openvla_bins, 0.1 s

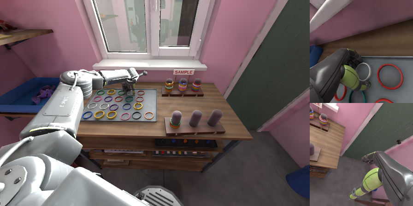R 520 3 225, 0 73 68, 39 -63 67, 96, tips 15 -12 123, 21 106 124, 4 106 125, -13 107 122, -28 104 102. L -185 -88 815, 0 73 68, 58 55 -60, 62, tips 15 -9 125, 21 -86 125, 4 -85 125, -12 -86 122, -28 -91 109. Base. Head 23 43. Camera 511, 0 -73 -68

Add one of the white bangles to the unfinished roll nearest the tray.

128 128 128 128 128 128 255 128 128 128 128 128 128 128 128 128 128 128 128 128 128 128 128 128 128 128 128 128 150 128 125 128 128 133 129 128 132 129 128 132 128 129 132 128 128 128 128 128 128
